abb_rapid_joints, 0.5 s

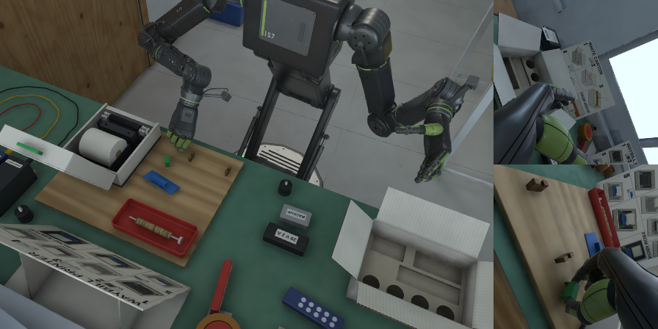R joints 33 44 -56 127 17 -83 27, 425 -167 35, 16 -33 -93, 86 51 -3, 11, tips 15 29 124, 16 66 125, 6 44 71, -10 41 63, -21 39 57. L joints -5 23 67 136 69 -80 89, 351 448 310, 83 -55 1, -52 -78 35, 96, tips 15 12 123, 21 -106 124, 4 -106 125, -13 -107 122, -28 -104 102. Torso joints 428. Base. Camera 1064 369 1004, -55 -26 -79, -49 87 5
T_ROB_R: MoveAbsJ [33.2,43.6,-56.1,127.0,17.1,-83.4,26.7], vmax, fine, tool0;
T_ROB_R: g_MoveTo 10.5;
T_ROB_R: Set_thumb [15.3,29.1,123.8];
T_ROB_R: Set_index [15.9,65.5,124.9];
T_ROB_R: Set_middle [6.4,43.6,71.5];
T_ROB_R: Set_ring [-9.7,40.6,63.4];
T_ROB_R: Set_little [-20.9,39.5,57.5];
T_ROB_L: MoveAbsJ [-4.6,22.8,67.0,135.6,69.4,-80.3,88.7], vmax, fine, tool0;
T_ROB_L: g_MoveTo 96.0;
T_ROB_L: Set_thumb [15.0,12.0,123.1];
T_ROB_L: Set_index [21.1,-105.6,124.2];
T_ROB_L: Set_middle [4.0,-106.2,125.3];
T_ROB_L: Set_ring [-12.6,-106.9,121.5];
T_ROB_L: Set_little [-28.2,-104.4,102.2];
Set_torso [427.8];
Set_base [0.0,0.0,0.0];

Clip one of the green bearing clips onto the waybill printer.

T_ROB_R: MoveAbsJ [37.7,43.2,-53.0,130.5,23.0,-89.8,25.5], vmax, fine, tool0;
T_ROB_R: g_MoveTo 0.0;
T_ROB_R: Set_thumb [17.0,45.1,119.3];
T_ROB_R: Set_index [18.0,50.2,120.1];
T_ROB_R: Set_middle [6.4,43.7,66.7];
T_ROB_R: Set_ring [-9.7,40.5,58.7];
T_ROB_R: Set_little [-20.9,39.5,54.7];
Set_base [0.0,-0.1,0.0];
